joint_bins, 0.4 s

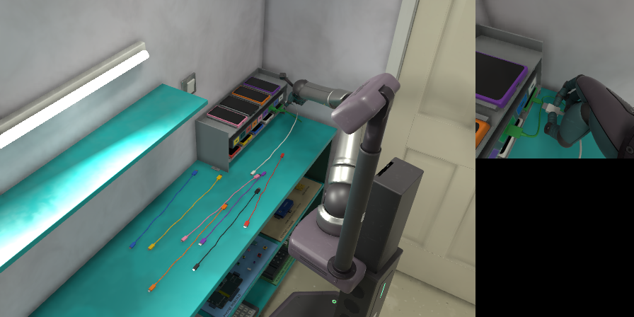R joints 62 60 45 64 104 -36 -87, 641 -474 948, 45 8 -89, 16 -99 0, 4, tips 19 32 107, 19 58 109, 6 45 63, -10 43 56, -22 41 51. Torso joints 647. Base. Camera -435 1054 2165, 52 -57 -64, -73 -68 1

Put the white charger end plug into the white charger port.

117 157 136 81 136 123 94 0 128 128 128 128 128 128 128 128 128 128 128 128 128 128 128 128 128 128 128
